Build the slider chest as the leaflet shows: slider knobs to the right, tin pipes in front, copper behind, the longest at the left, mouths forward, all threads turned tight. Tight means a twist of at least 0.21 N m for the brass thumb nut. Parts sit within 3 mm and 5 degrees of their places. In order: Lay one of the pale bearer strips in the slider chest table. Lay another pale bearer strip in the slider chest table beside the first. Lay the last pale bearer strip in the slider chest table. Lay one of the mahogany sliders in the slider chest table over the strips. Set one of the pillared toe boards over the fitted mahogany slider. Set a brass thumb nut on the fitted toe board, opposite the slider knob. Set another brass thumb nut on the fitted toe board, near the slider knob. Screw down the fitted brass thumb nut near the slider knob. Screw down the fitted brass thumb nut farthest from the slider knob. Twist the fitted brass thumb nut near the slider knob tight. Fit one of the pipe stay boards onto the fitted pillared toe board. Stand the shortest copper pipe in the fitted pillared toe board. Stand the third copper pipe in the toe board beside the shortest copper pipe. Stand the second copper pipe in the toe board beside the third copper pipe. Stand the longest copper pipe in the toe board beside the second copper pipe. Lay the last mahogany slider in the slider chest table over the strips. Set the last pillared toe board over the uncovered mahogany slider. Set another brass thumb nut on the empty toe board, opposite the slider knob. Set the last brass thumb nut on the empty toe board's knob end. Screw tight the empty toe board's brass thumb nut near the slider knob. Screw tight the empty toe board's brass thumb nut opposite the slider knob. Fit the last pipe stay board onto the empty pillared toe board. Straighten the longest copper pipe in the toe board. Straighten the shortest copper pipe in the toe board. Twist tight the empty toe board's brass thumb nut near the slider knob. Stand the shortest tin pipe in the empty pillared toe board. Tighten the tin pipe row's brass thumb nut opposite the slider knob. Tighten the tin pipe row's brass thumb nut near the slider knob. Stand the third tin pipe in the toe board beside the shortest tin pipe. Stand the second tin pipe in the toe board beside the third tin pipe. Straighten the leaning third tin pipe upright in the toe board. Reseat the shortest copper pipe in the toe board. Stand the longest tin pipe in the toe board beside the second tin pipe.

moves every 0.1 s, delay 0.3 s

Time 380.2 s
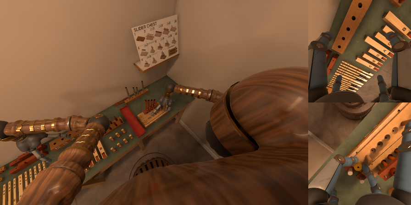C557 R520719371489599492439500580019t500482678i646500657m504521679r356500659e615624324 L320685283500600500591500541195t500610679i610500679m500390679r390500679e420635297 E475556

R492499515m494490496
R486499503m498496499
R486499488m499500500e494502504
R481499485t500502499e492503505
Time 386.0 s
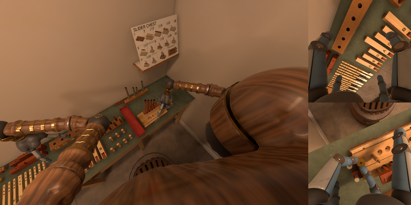C557 R521719375490598484414500551015t500482677i629500671m497517676r375500673e611619332 L319684283500600500591500541195t500610679i610500679m500390679r390500679e420635296 E475556

R494498495500513501500t499528480i495500503m504464472r505500502
R494498495500512501500t499528481i494500503r504500502
R493498495499508501500
hold
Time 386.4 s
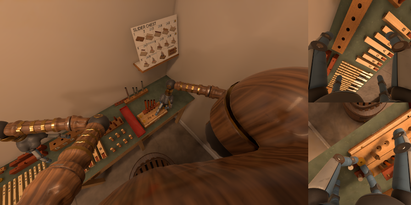C557 R521720375488598486425500566016t500482677i628500671m500517676r381500676e612621329 L319685283500600500591500541195t500610679i610500679m500390679r390500679e419635296 E475556

Rt499527481i496500502m500463472
hold
Ri495500502m500464472
R491498493
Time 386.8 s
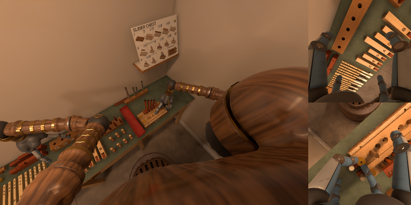C557 R521720375487598487431501573016t500482677i622500674m502517676r384500677e613622327 L319685283500600500591500541195t500610679i610500679m500390679r390500679e419635296 E475556

R489498492
Rt500528481i499500500m500463471
hold
hold
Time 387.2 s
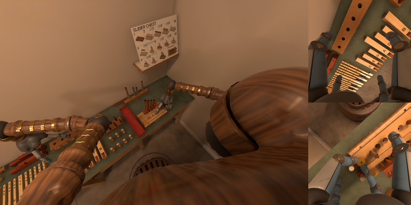C557 R521720375487598487431501573016t500482677i616500677m499517676r384500677e613622327 L319685283500600500591500541195t500610679i610500679m500390679r390500679e419635296 E475556

hold
R493498495t500522486m503471480
R495498496t500508496m502489494
R496498497t500499500m501500500
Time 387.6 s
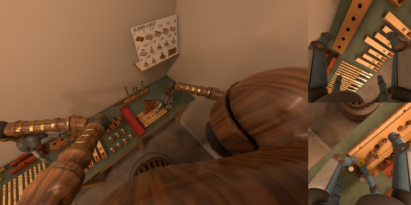C557 R521720375487598487431501573016t500481677i616500677m496517676r384500677e613622327 L319685283500600500591500541195t500610679i610500679m500390679r390500679e419635296 E475556

R497496497500500501500t500499500m501501500
R497494496502497499500t500499499m501502500
R496492496503493498500t500500499m501502500
R497493496505489496500t500500498m501502499
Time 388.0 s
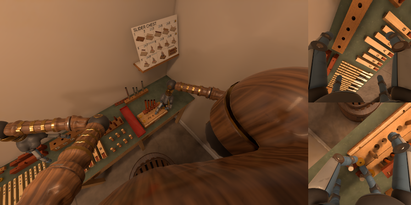C557 R521719375487598487431500573019t500478678i616500677m496517676r384500677e613622327 L319685283500600500591500541195t500610679i610500679m500390679r390500679e419635296 E475556

R498497497506486495500e494488516
R499503499505489496500t500498500i509500496m501503501r491500496
R499507499503493498500t500497501i519500490m502504502r483500491
R500505499t500497502i520500488m502505503r479500487
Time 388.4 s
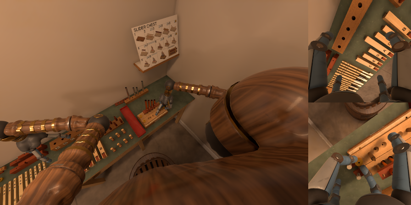C557 R520717374491599490424500565022t500477678i616500677m497520676r384500677e614620329 L319685283500600500591500541195t500610679i610500679m500390679r390500679e420635297 E475556

Ri516500489r486500491
Ri512500491m501503501r488500491
Ri509500493m501502500r491500493
Rt500503500i507500494m501498500r492500493
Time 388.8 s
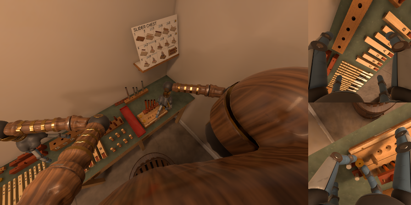C557 R520719374496600494417500556029t500475678i631500669m498523678r370500670e612618332 L320684283500600500591500541195t500610679i610500679m500390679r390500679e420635296 E475556

Rt500505500m501496500
Rt500505500r497500497
Rt500505500m500495500
Rt500500499i501500500m500495500
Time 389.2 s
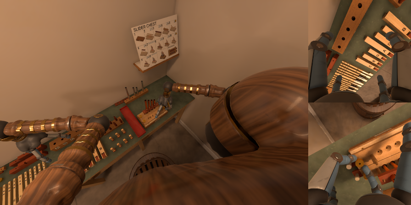C557 R520719374496600494417500556030t500475679i644500659m499525679r356500659e612618332 L320684283500600500591500541195t500610679i610500679m500390679r390500679e420635297 E475556

Rt500502499m500499499
R499500499t500513493i496500503m500483490r503500503
Rt500525485i494500506m500468478r507500506
Rt500532478i491500508m500458467r508500506
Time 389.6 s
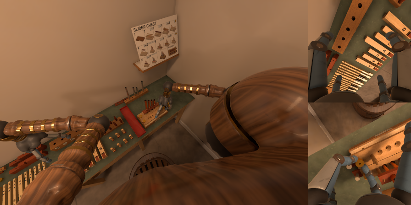C557 R520719374496600494417500556024t500478679i647500657m500522680r354500657e612618332 L319684283500600500591500541195t500610679i610500679m500390679r390500679e420635297 E475556

Ri492500506m499459468r508500506
Ri492500506r508500506
Rt500530480i492500506r508500505
Ri492500505r508500505
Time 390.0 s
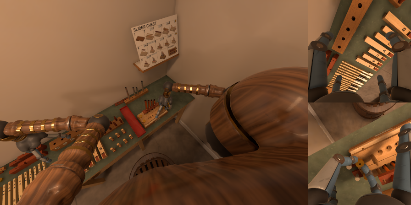C557 R520719374496600494417500556019t500480678i639500664m501520677r361500663e612618332 L319684283500600500591500541195t500610679i610500679m500390679r390500679e420635297 E475556

R499498499500501500500i495500504r508500505
R498498499500505500500r508500505
R497498499500509500500i497500502r508500505
R496498499500512500500i498500501m497460469r509500504
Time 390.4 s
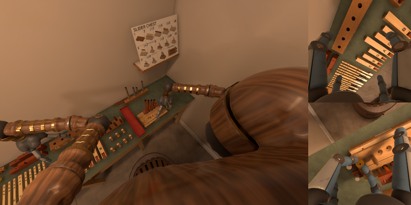C557 R520719374496600494417500556019t500481678i629500671m501520677r370500669e612618332 L319684283500600500591500541195t500610679i610500679m500390679r390500679e420635297 E475556

R496498499500512500500i499500500r508500504
R495498498501512501500i499500500
R495498498501512501500i497500501m493460469
Ri495500502
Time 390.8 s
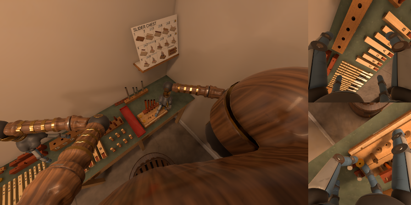C557 R520719374496600494425501566020t500480678i626500673m504519677r380500675e612620331 L319684283500600500591500541195t500610679i610500679m500390679r390500679e420635296 E475556

R495498498500503501500t501530479i495500503
Rt501530479i494500503m491460469
hold
R494498498500502501500
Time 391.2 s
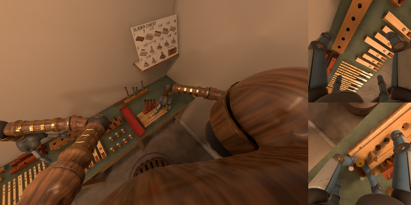C557 R520719374496600495433500574020t500480678i622500674m505519677r384500677e612622329 L319684283500600500591500541195t500610679i610500679m500390679r390500679e419635297 E475556

R494498498500506501500
R493498497500510501500t501530479i498500500m490460469
R493498497501511501500t501531479e497506497
R493498498501512501500t502531479i499500500
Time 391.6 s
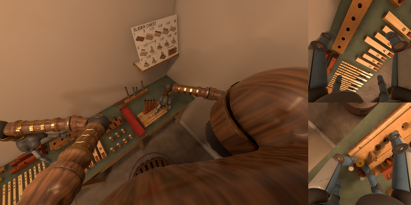C557 R520719374496600495435501576020t500480678i617500677m504519677r384500677e612622329 L319684283500600500591500541195t500610679i610500679m500390679r390500679e419635297 E475556

R494498499501512501500t501531479
R499498502501511501500t502531479m498462471
R500498502501507501500t502531479m500463471
R500498502t501530479
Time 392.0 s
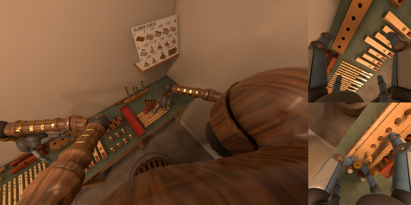C557 R519720373495600496447501585018t500480678i615500677m498517677r384500677e611625327 L319685283500600500591500541195t500610679i610500679m500390679r390500679e420635297 E475556

R500498502500502500500t501530479m498463471
Rt502531479m491468475
Rt502531478m487474480
Rt500521486m497482485
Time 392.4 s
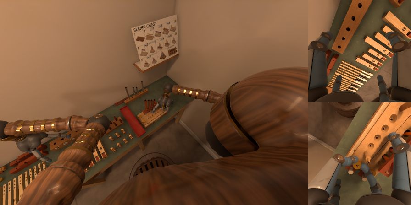C557 R518720373493600496453500589012t500481678i616500677m505513674r384500677e611627325 L319685284500600500591500541195t500610679i610500679m500390679r390500679e420635297 E475556

R505495506t500506497m500497498
R503491504t500495502m501508505
R503490503501496500500t500495501m501509505
R502493500501492500500t500495501m501509505
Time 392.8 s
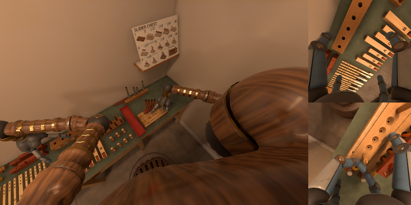C557 R518719373493600496455501589000t500488675i616500677m503500666r384500677e612628326 L320685284500600500591500541195t500610679i610500679m500390679r390500679e421635297 E475556

R502495500501488499500t500496500m500506502
R502497499500484499500t500495501i509500496m499509503r491500496
R502498500500483500500t500494502i519500490m498512505r481500490
R503499501500483500500t500495502i520500488m497513506r477500486e500487511
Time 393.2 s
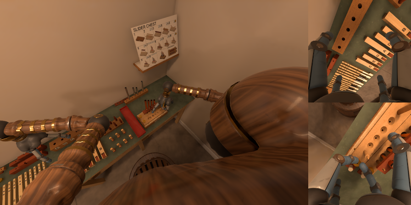C557 R518716373494600496448500585007t500482676i616500677m504508671r384500677e612625326 L319685283500600500591500541195t500610679i610500679m500390679r390500679e420635296 E475556

R503499501500483500500t500496501i517500488m497510505r481500487
R503498500500484500500i513500490m498507503r490500492
R502501499500487500500i510500493r493500494
R501504499500491500500r496500496
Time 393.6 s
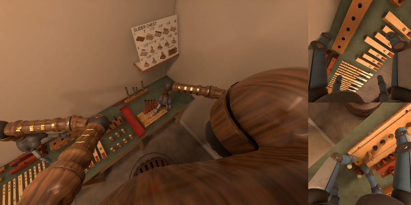C557 R520716374495600495427500569026t500475678i633500667m502521676r365500666e613620330 L320685283500600500591500541195t500610679i610500679m500390679r390500679e420635297 E475556

R500506499i503500498m500502501
R500508499500499500500i501500499r498500498
R500506499
hold
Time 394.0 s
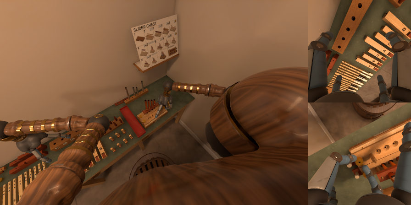C557 R520717374496600494417500555032t500474678i645500658m500526678r356500659e612617332 L319685283500600500591500541195t500610679i610500679m500390679r390500679e420635297 E475556

Ri503500497
hold
Rt500501501i503500497m499498500
Rt500504501m499495500
hold
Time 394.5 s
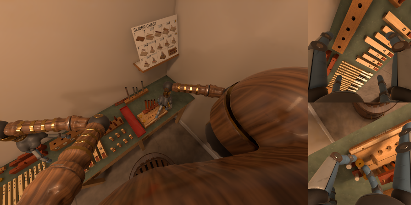C557 R520719374496600494416500555033t500474678i643500660m500526679r355500658e612618332 L319685283500600500591500541195t500610679i610500679m500390679r390500679e420635297 E475556

Rt500506500m500494500
Rt500506500m500494500
Rt500502499m500499499
Rt500510494i502500498m500485491r502500502
Rt500522485i499500501m500469478r506500505
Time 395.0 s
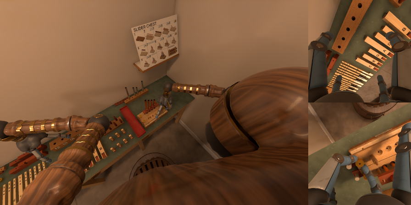C557 R521719374496600494416500555025t500478679i642500661m500522679r355500658e612618332 L319685283500600500591500541195t500610679i610500679m500390679r390500679e420635297 E475556

Rt500531478i495500504m500456466r508500506
Ri493500505m500458467r508500506
Ri492500506m499458468r508500506
Ri492500506r508500505
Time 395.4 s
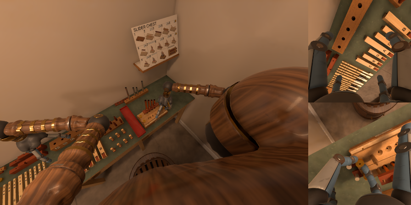C557 R521719374496600494416500555020t500480678i641500662m500520678r356500659e612618332 L319685283500600500591500541195t500610679i610500679m500390679r390500679e420635297 E475556

Rt500529480i492500505r508500505
Ri495500503r508500505
R498498499500503500500r508500505
R497498499500507500500i496500502r508500504
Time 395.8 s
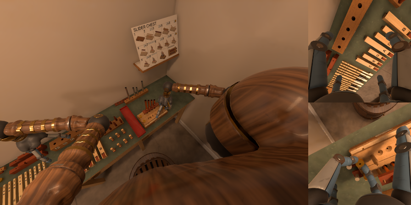C557 R521720374496600494416500555019t500481678i634500668m501520678r365500666e612618332 L319685283500600500591500541195t500610679i610500679m500390679r390500679e420635296 E475556

R496498499501509500500i495500503m498459468r508500504
R495498499501510501500i494500503r507500504
R495498498500510501500e497505498
R494498498500510501500i497500501m495459468r504500502e497504499
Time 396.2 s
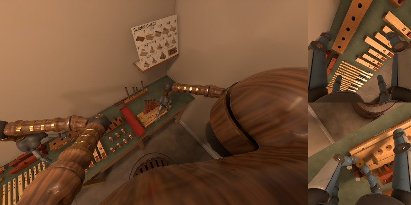C557 R520720374496600494419501559019t500481678i627500672m502519678r376500673e612619332 L319685283500600500591500541195t500610679i610500679m500390679r390500679e420635296 E475556

Ri496500501m494459468
R494498497500503501500
Rt501530479i496500502m492459468
hold
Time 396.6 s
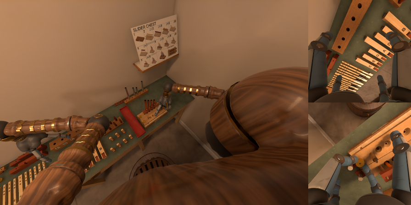C557 R520720374496600495428501569019t500480678i621500675m504519677r383500676e611621330 L319685283500600500591500541195t500610679i610500679m500390679r390500679e419635296 E475556

hold
R493498497501504501500
R492498497501507501500t501530479m491460469
R492498497500506501500t501531479
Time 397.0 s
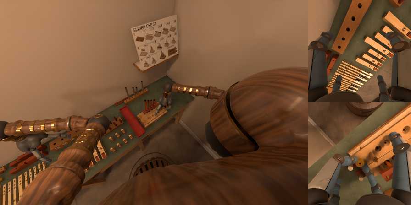C557 R520720374496600495429501571019t500480678i617500677m504519677r384500677e611621330 L319685283500600500591500541195t500610679i610500679m500390679r390500679e419635296 E475556

Rt502531479
Rt501531479
Rt501531479
Rt502531479
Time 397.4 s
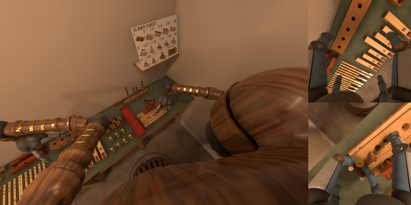C557 R520720374496600495433501575019t500480678i616500677m503519677r384500677e611622329 L319685283500600500591500541195t500610679i610500679m500390679r390500679e419635296 E475556

R492498497500506502500t502531479m492460469
R492498497500511502500t502531479
R492498497501510502500m497459468
hold
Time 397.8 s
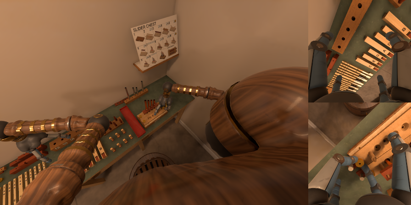C557 R520720374496600495434501575019t500479678i616500677m503519677r384500677e611622329 L319685283500600500591500541195t500610679i610500679m500390679r390500679e419635296 E475556

hold
R491498498500508501500
R491498498500514502500
R491498497500510502500
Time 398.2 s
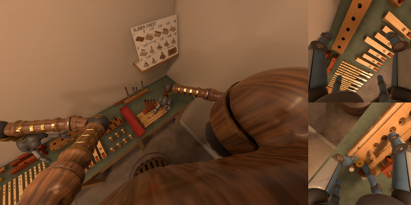C557 R520720374496600496442501581019t500480678i616500677m504519677r384500677e611624327 L319685283500600500591500541195t500610679i610500679m500390679r390500679e419635296 E475556

R490498497
R490498497501502502500
hold
hold
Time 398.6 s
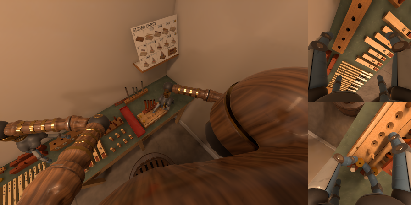C557 R520720374496600496451501587019t500479678i616500677m507518677r384500677e611626326 L319685283500600500591500541195t500610679i610500679m500390679r390500679e419635296 E475556

Rt500524485m495468478
Rt500509496m498488494
Rt500499500m500501500
Rt500499500
Rt500499499m501504501
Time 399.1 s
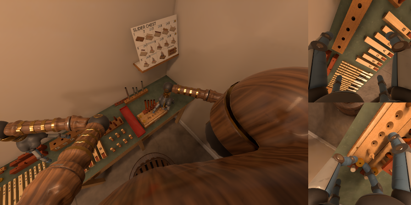C557 R520720374496600497452501588019t500479678i616500677m507518677r384500677e611626326 L319685283500600500591500541195t500610679i610500679m500390679r390500679e419635296 E475556

Rt500499499m500505501
Rt500499498m500505500
Rt500499499
hold
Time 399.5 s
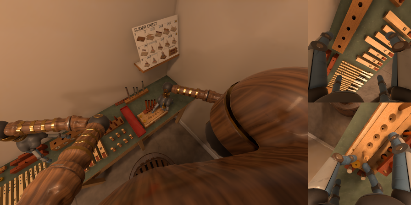C557 R519719374494600497453500588025t500475680i616500677m507519677r384500677e612627326 L320685284500600500591500541195t500610679i610500679m500390679r390500679e420635297 E475556

hold
hold
R502499499
R504498499
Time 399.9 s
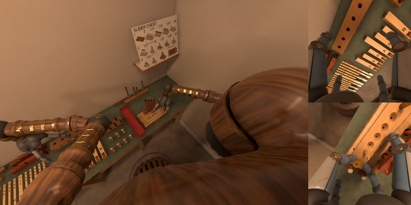C557 R518720374494600497453500588030t500473678i616500677m507523677r384500677e611627325 L319685283500600500591500541195t500610679i610500679m500390679r390500679e420635296 E475556

R504494498
R503488498t500501500i511500494m498502501r489500494
R502479499i517500491m495502501r480500489
R501474499t500500501i521500487m495503501e504488507
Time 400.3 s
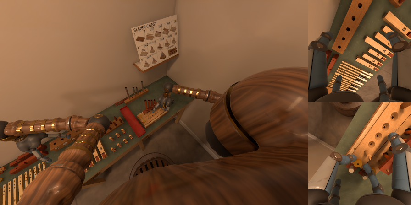C557 R520719374494600497453500588030t500473678i616500677m507523677r384500677e612627325 L320685283500600500591500541195t500610679i610500679m500390679r390500679e420635296 E475556

R500482499t500499500i516500489m496502501r485500491
Ri514500489m497502501r488500491
Rr490500492
Ri506500495
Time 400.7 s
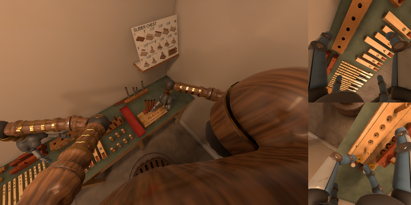C557 R520710374494600497453499588032t500474679i633500667m502525678r366500667e615623325 L319685283500600500591500541195t500610679i610500679m500390679r390500679e420635297 E475556

R498497496500500501500t500502500i503500497m500498500r496500497
R488487484502500507500t500504500m500496500
R478477470505499513500m500495500
R473475462507498515500t500504500m500495500
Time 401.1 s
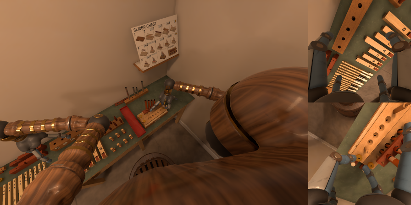C557 R520710374494600497453500588034t500473678i644500659m500527679r356500659e615622326 L319685283500600500591500541195t500610679i610500679m500390679r390500679e420635296 E475556

R471479461507498514500t500501500m500499499
R468487462505499511500t500505498i499500501m500492496r501500500
R465494463504499507500t500501500i501500500m500498500r499500499
R461500466504499500500t500503498i500500501m500495498r499500499
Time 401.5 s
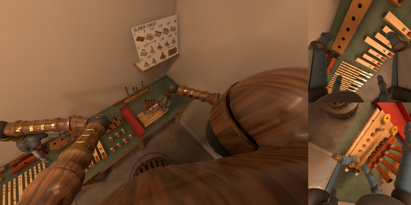C557 R510701362476597505453484587024t500478678i646500657m500522679r355500659e620626315 L319685283500600500591500541195t500610679i610500679m500390679r390500679e420635297 E475556

R459504471504498493500t500509495i495500504m500487493r500500499
R462507478503499488500t500500501i499500501m500502501r496500496e446527528
R466508484502500486500t500501500i499500500m500498499r497500497e441526527
R471509488502500485500t500504498i495500504m500493496r498500499e441520527
